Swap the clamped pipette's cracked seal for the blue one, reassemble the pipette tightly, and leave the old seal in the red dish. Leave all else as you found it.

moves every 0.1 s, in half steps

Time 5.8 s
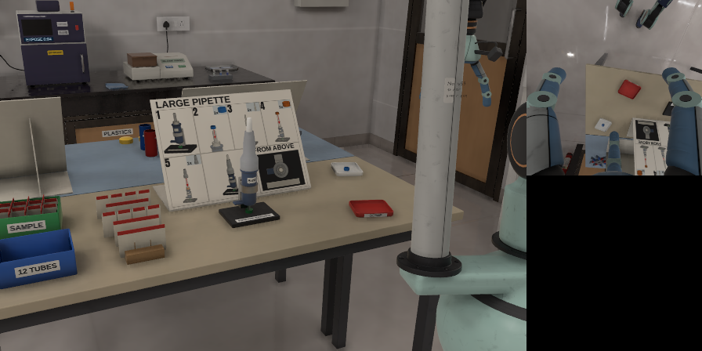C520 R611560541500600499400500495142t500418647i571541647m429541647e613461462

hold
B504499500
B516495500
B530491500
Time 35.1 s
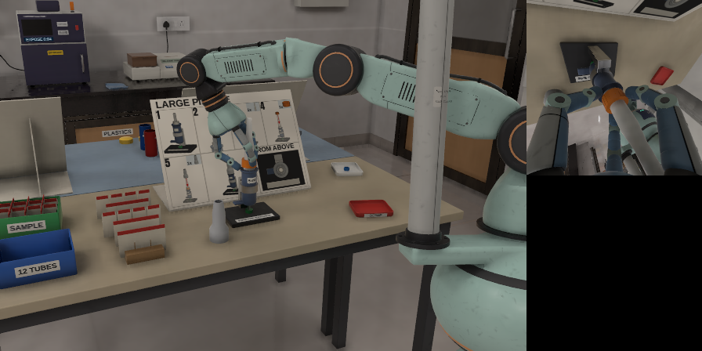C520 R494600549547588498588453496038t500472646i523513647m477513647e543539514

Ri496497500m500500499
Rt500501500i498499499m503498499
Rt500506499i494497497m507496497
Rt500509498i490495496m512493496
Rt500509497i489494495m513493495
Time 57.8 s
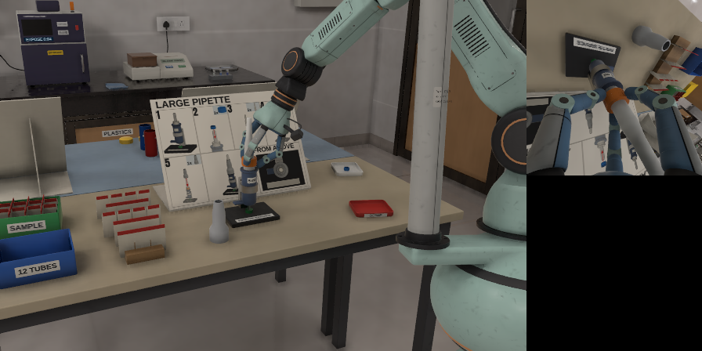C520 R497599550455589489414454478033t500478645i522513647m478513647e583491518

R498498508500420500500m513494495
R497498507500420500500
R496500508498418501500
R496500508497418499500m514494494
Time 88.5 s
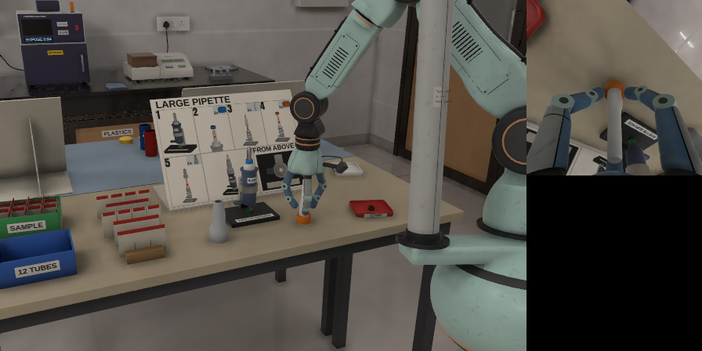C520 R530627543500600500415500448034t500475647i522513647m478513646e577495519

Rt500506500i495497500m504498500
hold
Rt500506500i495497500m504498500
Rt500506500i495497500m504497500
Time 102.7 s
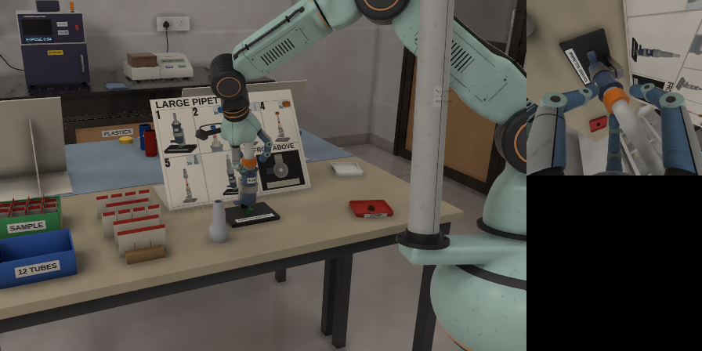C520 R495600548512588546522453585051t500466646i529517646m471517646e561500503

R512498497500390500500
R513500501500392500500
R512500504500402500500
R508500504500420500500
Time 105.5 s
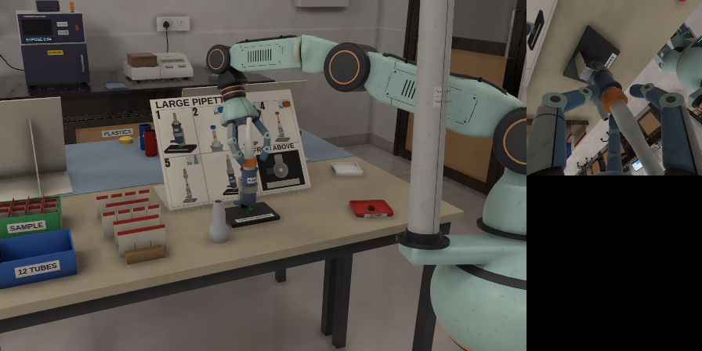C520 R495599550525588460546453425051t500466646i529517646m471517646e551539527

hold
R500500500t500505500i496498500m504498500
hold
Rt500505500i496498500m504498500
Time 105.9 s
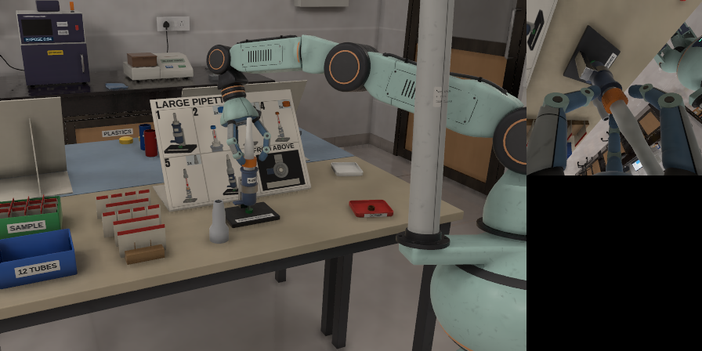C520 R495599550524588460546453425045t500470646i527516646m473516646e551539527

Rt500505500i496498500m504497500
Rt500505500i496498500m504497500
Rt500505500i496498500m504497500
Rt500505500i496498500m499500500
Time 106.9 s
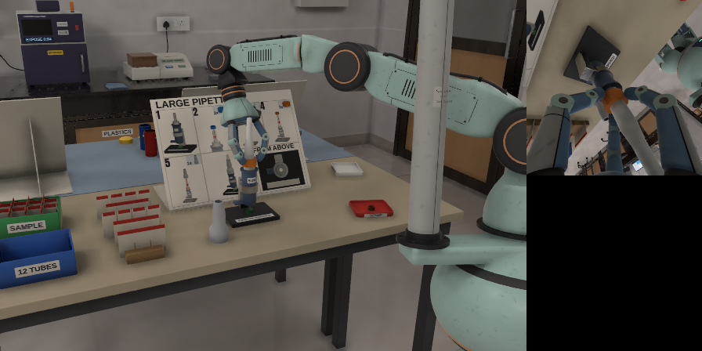C520 R495599551524588460545453424035t500476646i522513646m477513647e551539527

R501500502500526500500
R504500502501546502500i492496497m508495497
R507500503499566503500t500508497i491495496m509493496
R508500502498578501500t500508497i489494495m509492496
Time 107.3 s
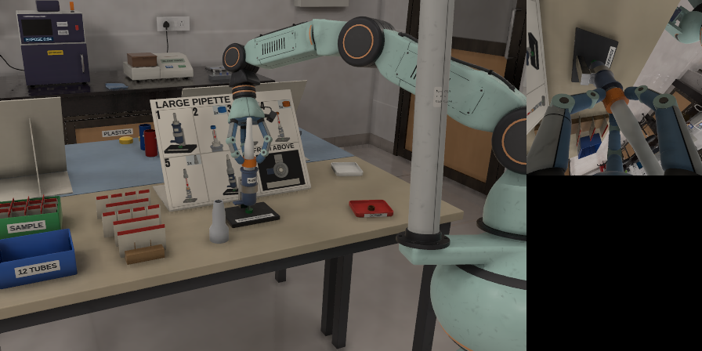C520 R495600551506588454512453412033t500478646i522512646m478513647e558527529

R508500502500582500500i488494495m510492495
R507500500500582500500
R507500500498582501500m511493495
R506500498498582501500t500505498i490495496m509494496
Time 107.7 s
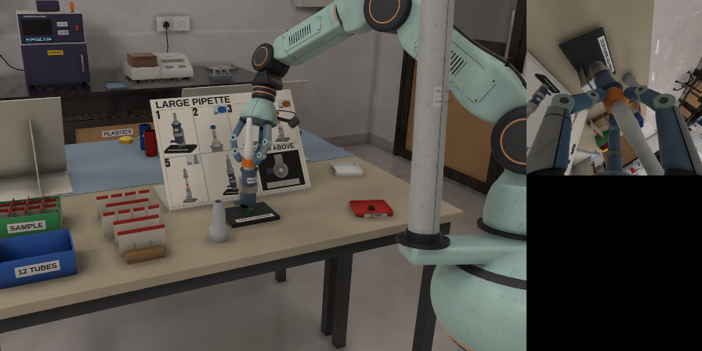C520 R496600550478588459458453422033t500478645i522512646m478513646e570509528

R508500497500582500500t500506498m510493496
R507500496501580502500t500505498m509493496
R504498495501582502500t500504499i491496497m508494497
R504498495500582500500t500503499m507494497
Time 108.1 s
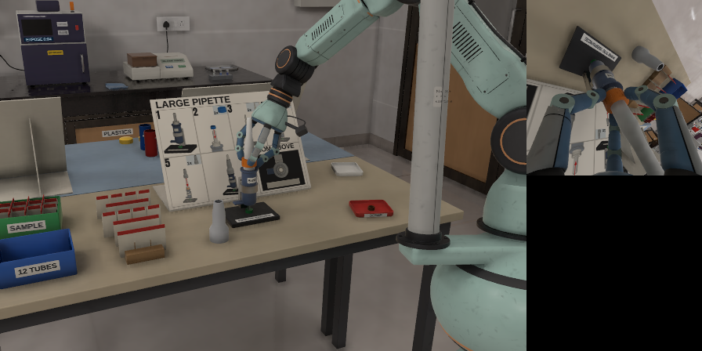C520 R497600550458588480420453461033t500478646i522513646m478513647e580495522

R503500493500580500500
R501500494498574501500t500504499i490496496m509493496
R501500494500566500500t500505499i489495496m510493496
R499500496500562500500t500506498i487494495m511492495
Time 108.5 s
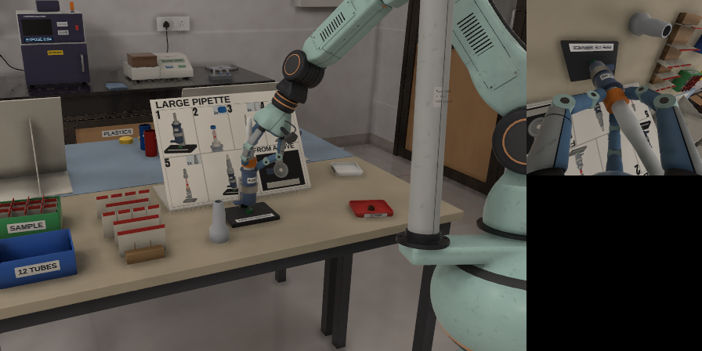C520 R497600549454589505412454508033t500478646i522513646m478514647e584488515

R499500496500554500500
R498500497498546501500t500504498i488495495m510492495
R498500497498546501500
R498500497500546500500t500503499i490497496m507494497
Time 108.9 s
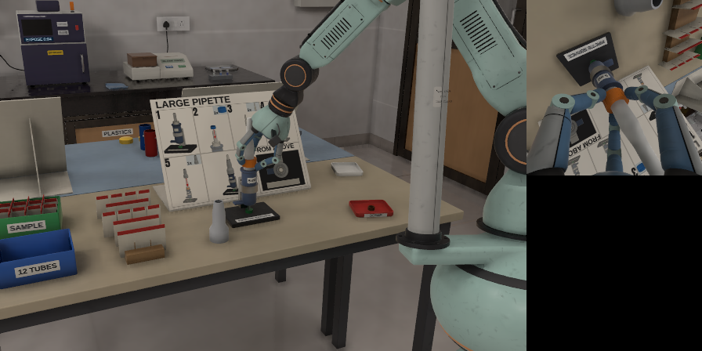C520 R497600549459589521420454539033t500478646i522513646m478513646e583486510

R497500495500548500500
R497500495500554500500m508495496
R498500497501558502500t500504499i490495496m510494496
R496500498501568502500t500505498i489494495m512493495
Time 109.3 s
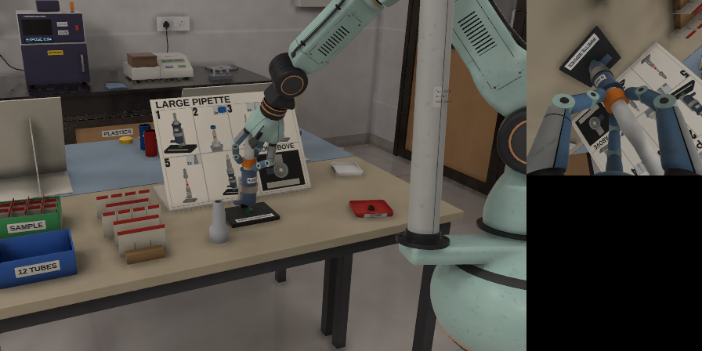C520 R496600548470588536443453567033t500478646i522513646m478513647e579487507

R493500497498578501500i487494495
R492500498500584500500
R492500498500582500500i487495495
R492500498501582502500
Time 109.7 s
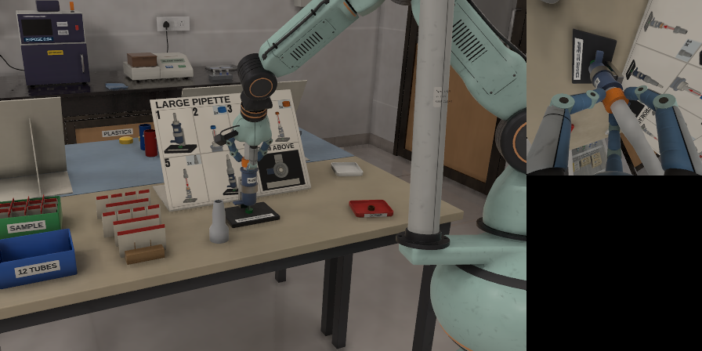C520 R495600548497589546492454588033t500477646i522512646m478513646e569493504

R493500500501582502500
R493500500500582500500
R492502503500580500500t501505499i488496495m510494496
R493502504500580500500t501504499i489497496m508495496
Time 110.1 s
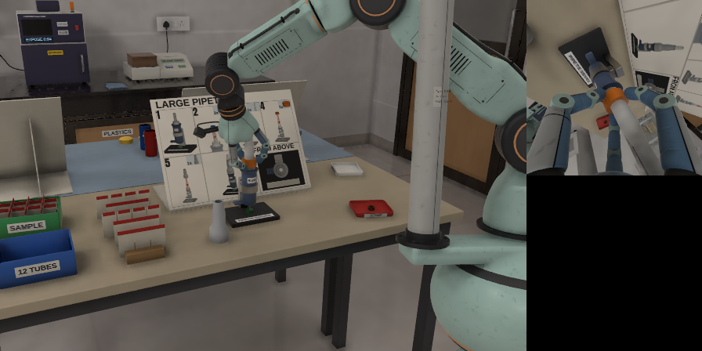C520 R495600548525589539546454576033t500478646i522513646m478513647e557505504

R493502504502580499500t501505499i488496495m510494496
R494502506502580499500t501506498i487495494m511493495
R497502507500580500500t501505498
R499502506500564500500t501505498i487495495
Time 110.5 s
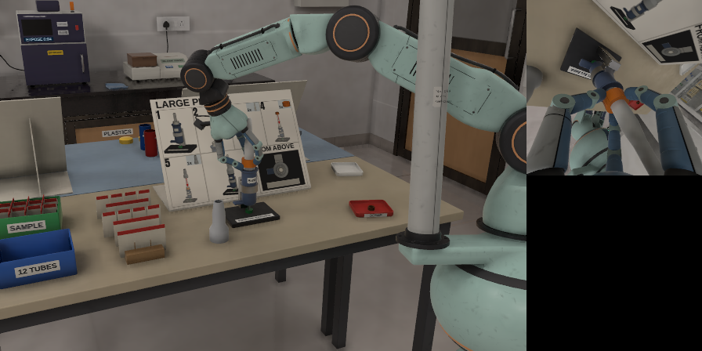C520 R494600549542589518581454537033t500478646i522513646m478513646e548521509

R498502504502546499500t500504499i491497497m508495497
R499500503502524499500t500501500i497499499m503498499
Rt500499500i501500500m499501500
Rt500497500i502502500m497502500
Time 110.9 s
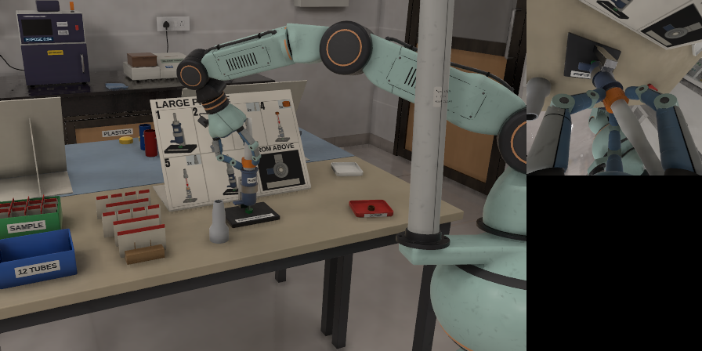C520 R494600549545588512585453524035t500477646i524513646m477514647e546528511

R500502500500500500500t500495500i504503500m496502500
hold
Rt500495501i501501500
Rt500496501
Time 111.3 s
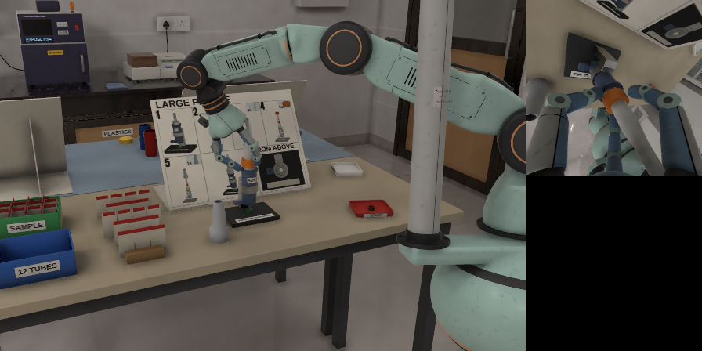C520 R494600549545588512585453524043t500472646i526516646m474516647e546528511

R500500500500496500500t500494501i503501500m497501500
R501500497500478500500
R498500494500452500500t500496500
R502500492502424499500
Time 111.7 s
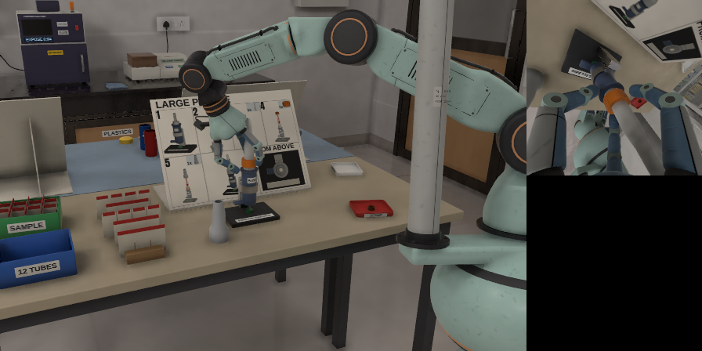C520 R494600549541588523576453545051t500467647i529517647m471517647e547523509

R506500491503402501500
R509498492501392502500
R512496492500392500500
R513498494500390500500
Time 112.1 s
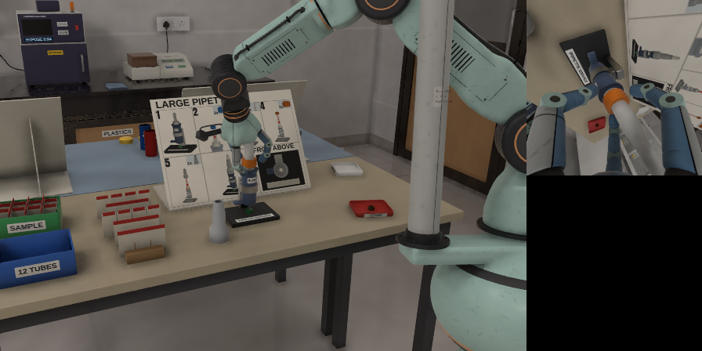C520 R495600548511588546519453586052t500466646i529517647m471517647e559502504

R512500497500390500500
R513500501500394500500
R512500504500398500500
R509500503498414501500
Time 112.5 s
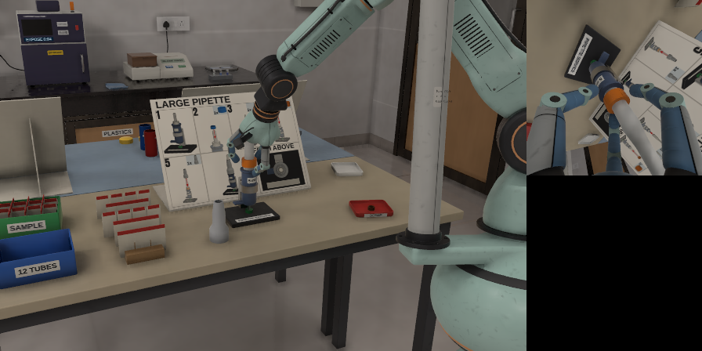C520 R497600548475588540452453574052t500466646i529517647m471517647e575489505

R505500504497432499500
R503500505499438498500
R504502507500442500500
R504500507500450500500
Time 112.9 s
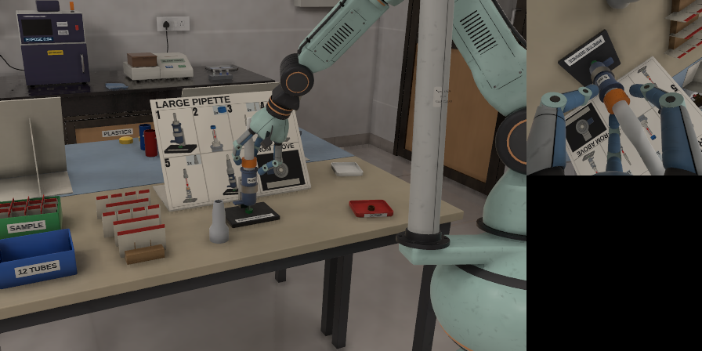C520 R497600548461589524424454546052t500466646i529517647m471517647e582486509

R502500506500456500500
R502500506500456500500
R503502505502456499500
R501500504502452499500
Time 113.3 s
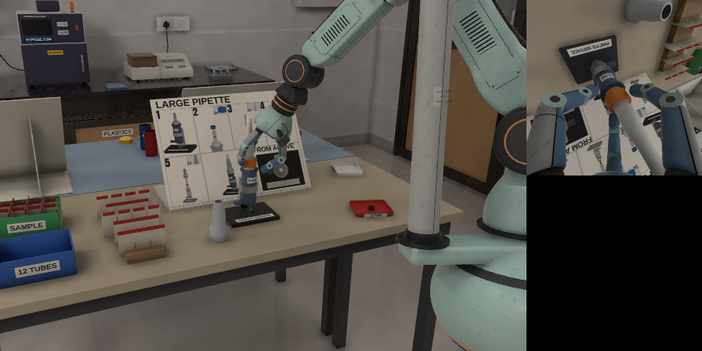C520 R498600549455589511413454519052t500466646i529517647m471517647e584487512

R499500506500442500500
R500500507500434500500
R498500508500428500500
R496500508500412500500
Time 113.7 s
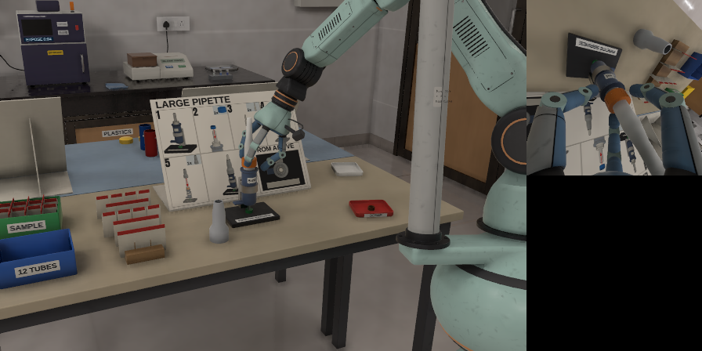C520 R497600550456589487416454473052t500466646i529517647m471517647e583491518

R492500510500396500500
R492502510500392500500
R491502508500390500500
R490502507500390500500
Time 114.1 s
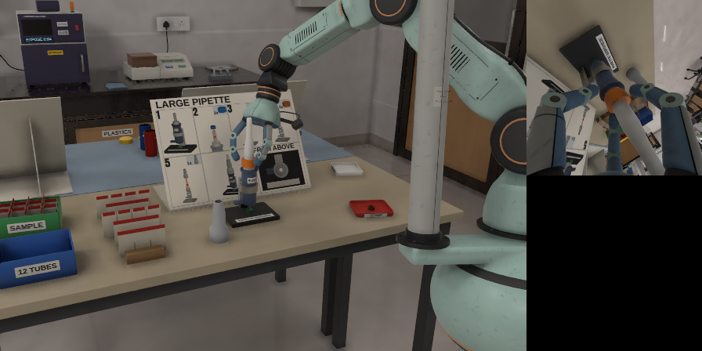C520 R496600551479588458463453420052t500466646i529517647m471517647e573505527

R489502502501390497500
R487502499501392497500
R488502496500398500500
R493502493500416500500
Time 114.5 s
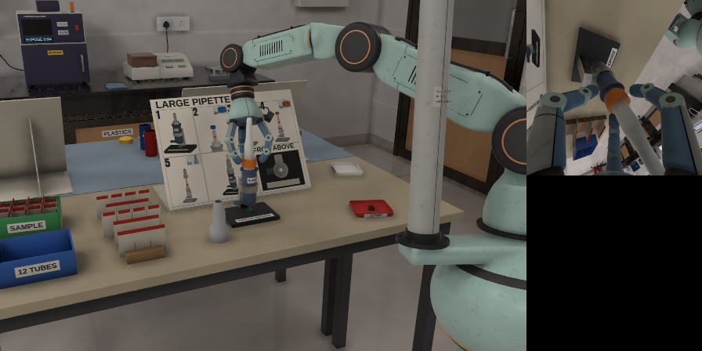C520 R495600551515588456530453417052t500466646i529517647m471517647e557529529

R496500493502440499500
R498500494502468499500
hold
hold
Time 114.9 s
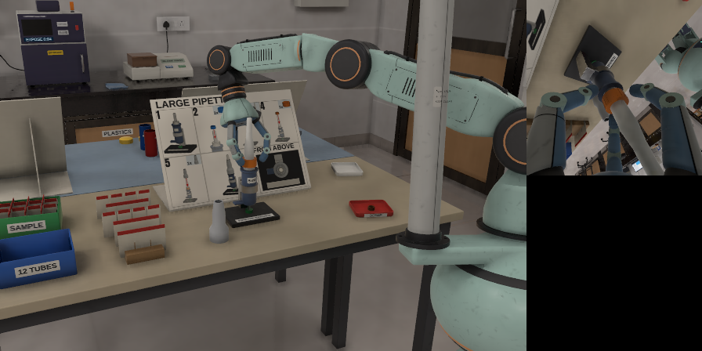C520 R495600550524589460546454425052t500466646i529517647m471517647e552538527

hold
Rt500505500i496498500m505497500
hold
Rt500505500i496498500m505497500
Rt500505500i496498500m505497500
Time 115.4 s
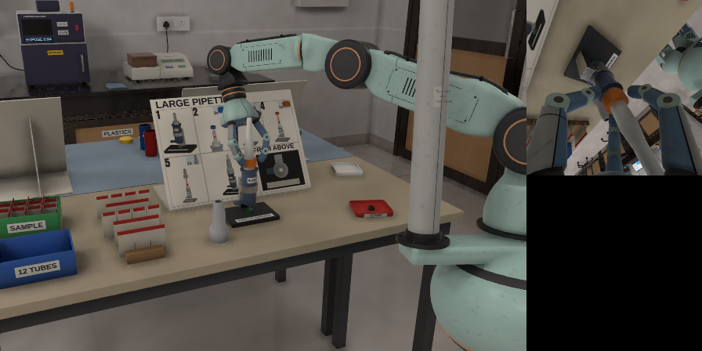C520 R495600550524589460546454424042t500471646i526515647m475514647e552538527

Rt500505500i496498500m505497500
Rt500505500i496498500m501500499
Rt500505500i496498500
Rt500505500i499500500
Rt500501499i497498498m505497498
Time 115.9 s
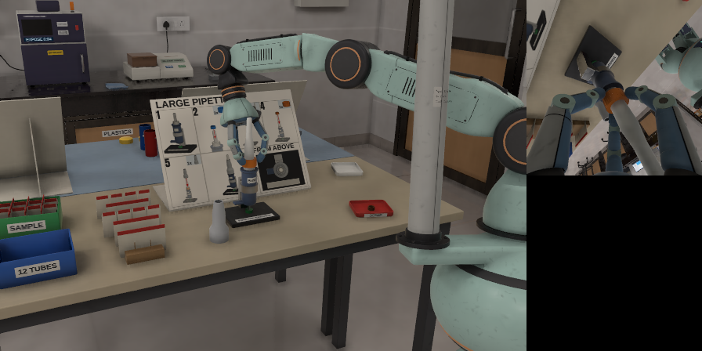C520 R495600551524589460546454424035t500476647i522513646m477513646e552538527

Rt500504498i493495497m510494497
Rt500507496i488493495m514492495
Rt500508497
R500500500499504498500t500507497i491496496m511495496
R501500502499518498500
R504500502499538498500t500508497i490495496
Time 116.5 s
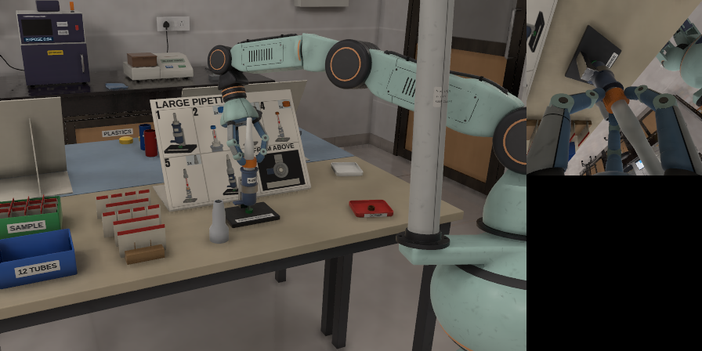C520 R494600551522588459541453422034t500476646i523512646m478513646e552537527

R507498503497560499500i488494495m511493495
R509500503497574499500
R510500501500582500500i487495495
R510498501500584500500
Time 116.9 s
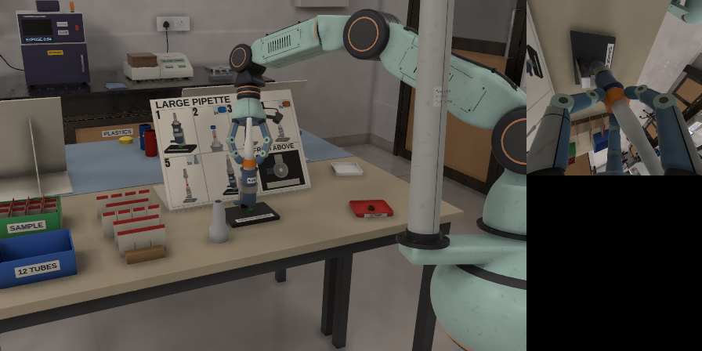C520 R495600551499588453498453412033t500477646i523512646m478513646e563520530

R509498499498584501500
R508500497498584501500
R507498496498582501500
R507498496500582500500
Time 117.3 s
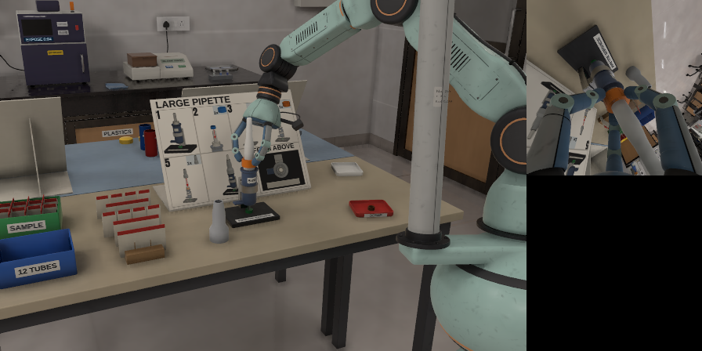C520 R496600551471588463446453431033t500476646i523512646m479513646e575503527

R506500494500582500500i486496495m510493496
R504500492498582501500
R504498492498582501500
R500500493498578501500
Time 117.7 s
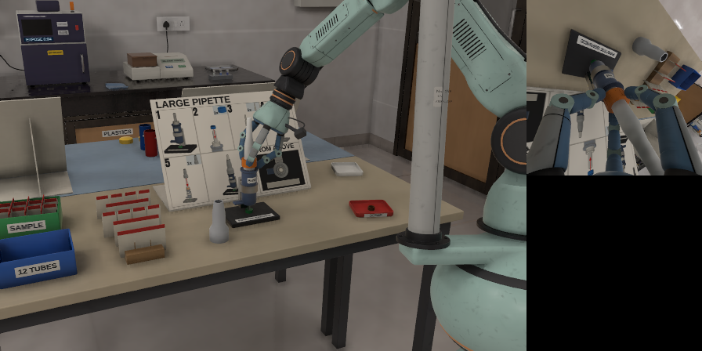C520 R497600550455588487415453476033t500477646i523512646m478512647e582492519

R500500493498572501500
R498500494500566500500
R497500495500558500500
R497498495498550501500
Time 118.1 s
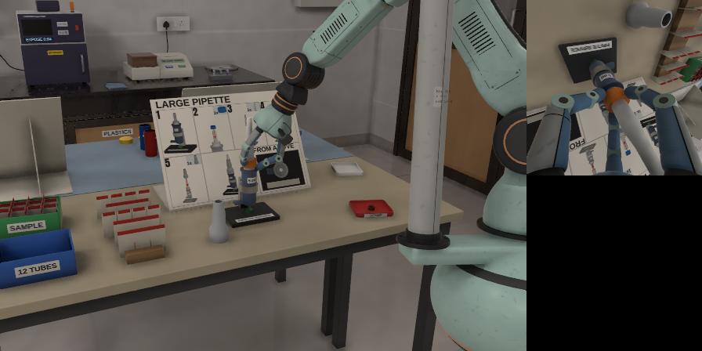C520 R497600549455588510414453519033t500477646i523512647m478512647e584487513

R497500495498544501500
R497500495499542503500
R497500495499544503500m511495496
R495500496498550501500
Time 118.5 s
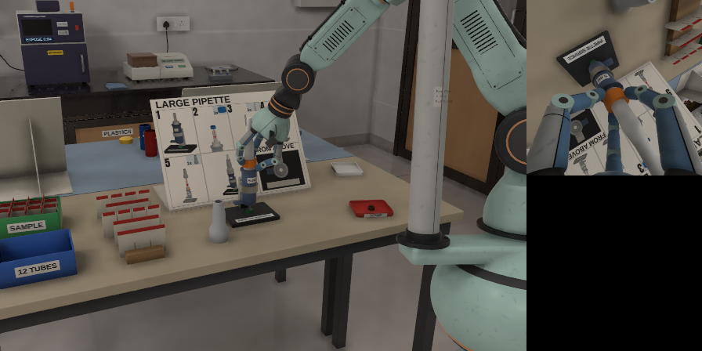C520 R497600548460588524424453546033t500477646i522512647m478512647e582486509

R495500496500552500500
R493500497501558502500
R492500498501572502500
R492500498500580500500
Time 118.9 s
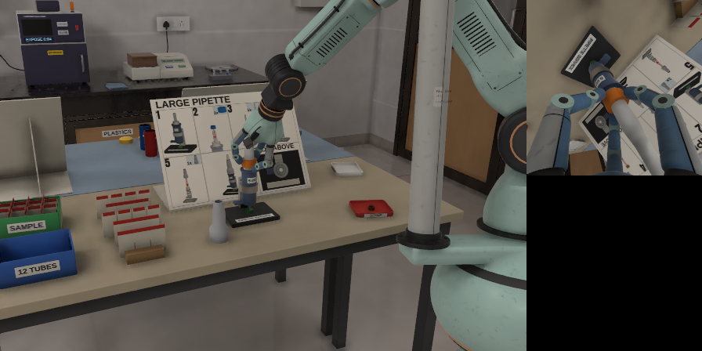C520 R496600548474588539451453574033t500477646i522511646m478513647e576488506

R490500499500584500500i487498495m512493495
R491500501501584502500
R491500501501584502500
R492500503500582500500
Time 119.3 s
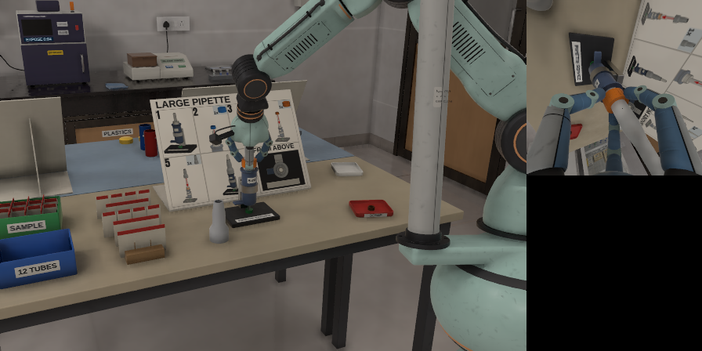C520 R495600548498588547497453588033t500477646i522512646m477513647e565496503

R493502504500584500500
R493502504502584499500i487498495m513493494
R494500506502584499500
R496502508500584500500
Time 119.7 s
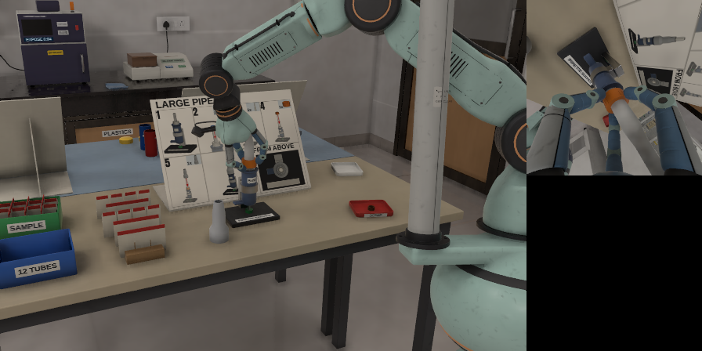C520 R494600548529588537554453569033t500477646i522512646m478513647e554509505

R496502508500584500500
R498502508499576498500
R500502507499560498500
R501500504501540497500t500504499i492499497m508496497
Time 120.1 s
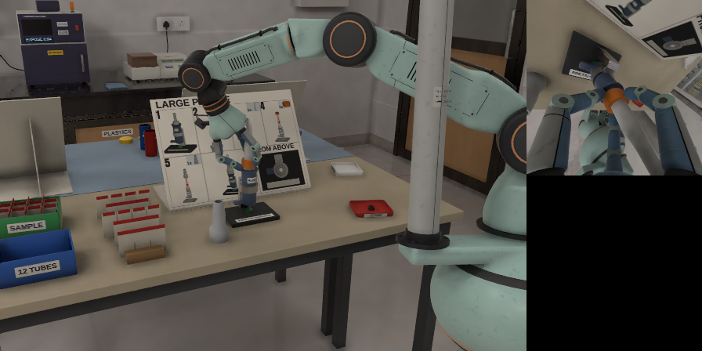C520 R494600549544589516583453531033t500477646i521512646m477513647e546525510

R501500502502520499500t500501500i499500500m502499500
Rt500498500i502501500m499501500
Rt500496500i503502500m497502500
Rt500495500i504503500m496502500
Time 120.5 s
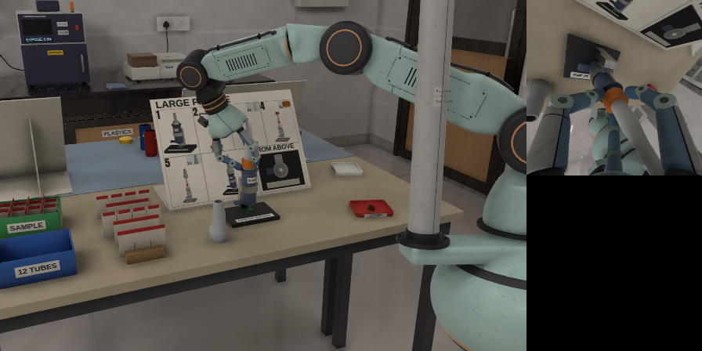C520 R494600549545588513585453523037t500475646i524513647m476514647e545528511

R500502500m497502500
hold
hold
R502500499500492500500t500496500i503502500m497502499
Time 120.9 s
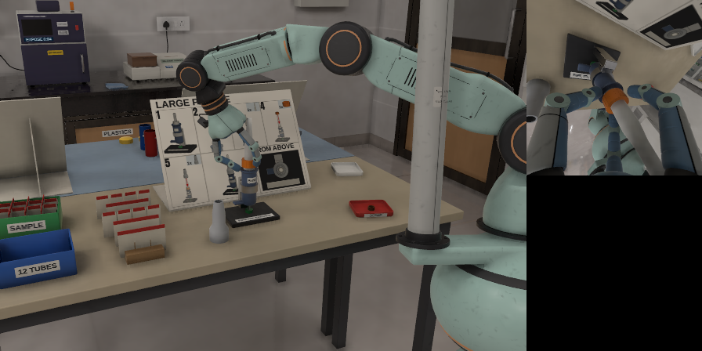C520 R494600549545588513585453523044t500472646i527515647m473515647e545528511

R499500496500472500500t500495500
R500500493500444500500
R503500491500416500500t500498501
R508498490502398499500
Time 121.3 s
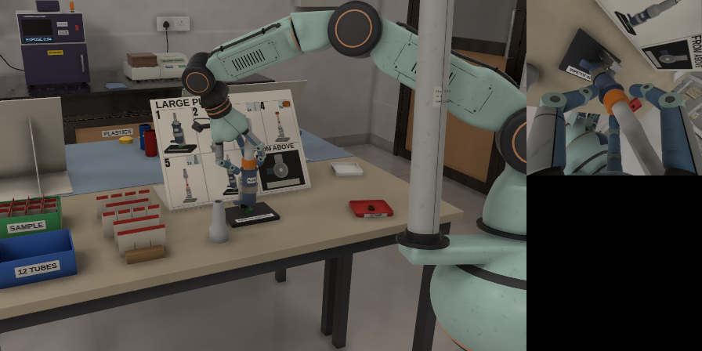C520 R494601548537588530569453555052t500467646i529517647m470517647e550516507

R509498492500392500500
R510498493500390500500
R512500497500390500500m501500500
R513500498500392500500
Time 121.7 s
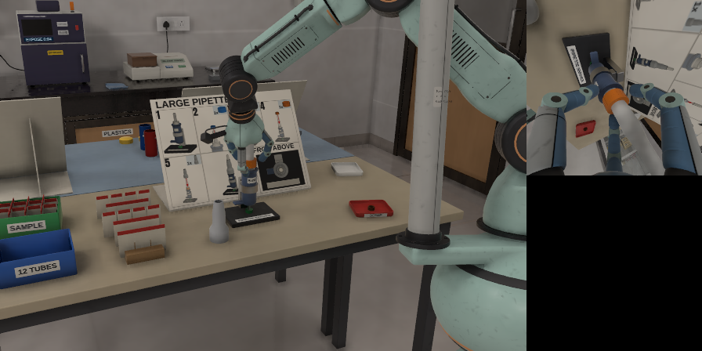C520 R495600548503588548506452588052t500466647i529517647m470517647e564497503

R513500501500390500500
R511500502498400501500
R509500503498420501500
R506500506500436500500
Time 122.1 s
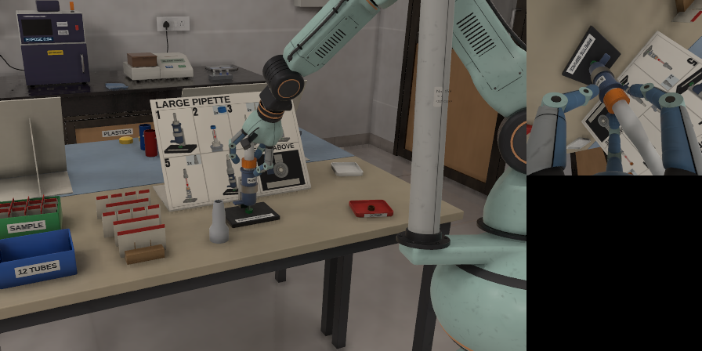C520 R497600548470588537445453569051t500466647i529517647m471517647e578487506

R504500507500442500500
R504500507500448500500
R504500507500452500500
R502500506500456500500
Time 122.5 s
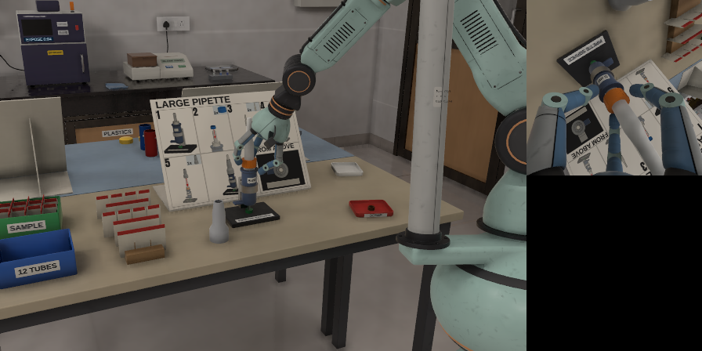C520 R497600548458588522422453542051t500466647i529517647m471517647e583486510

R502500506500458500500
R501502504502458499500
R501502504502454499500
R501500504499444498500
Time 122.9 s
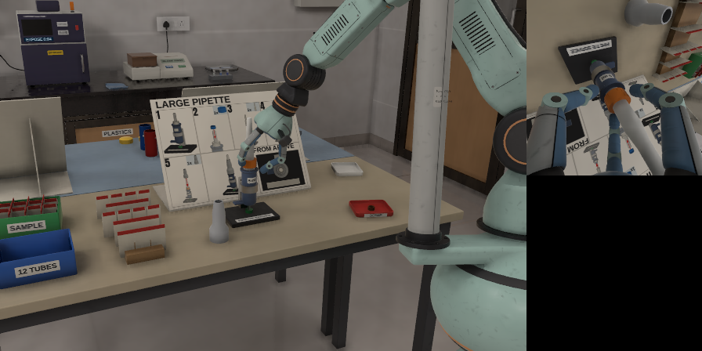C520 R497601549454588508413453515051t500467647i529517647m471517647e584487513

R500498507500434500500
R497500509500426500500
R494502509500412500500
R494502509500398500500
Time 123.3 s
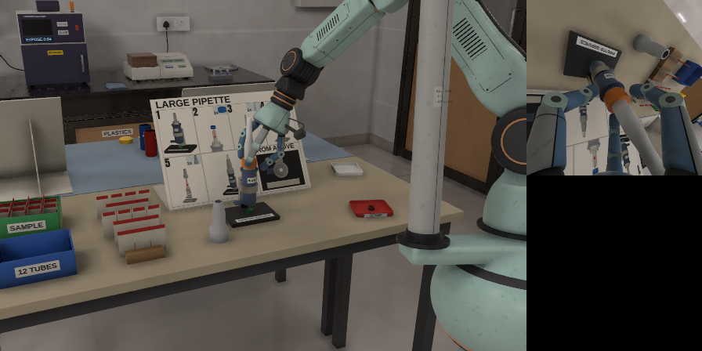C520 R497600550457588482419453466051t500467647i529517647m471517647e581494521

R492502510500392500500
R491500508500392500500
R492502506502390499500
R489502502501390497500
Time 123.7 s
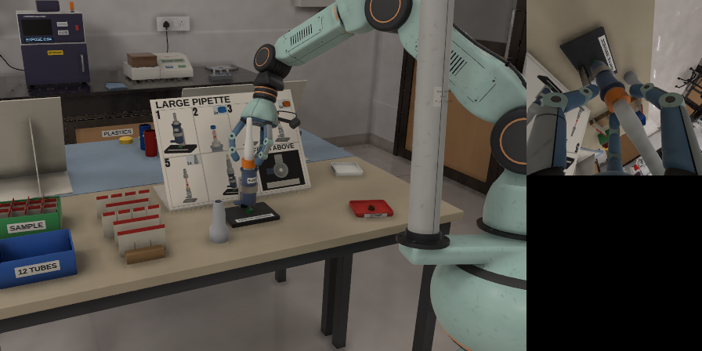C520 R496600551484588456471453417051t500467647i529517647m471517647e569511529

R487502499501392497500
R488502496500398500500
R491502494500416500500
R496502493501440497500
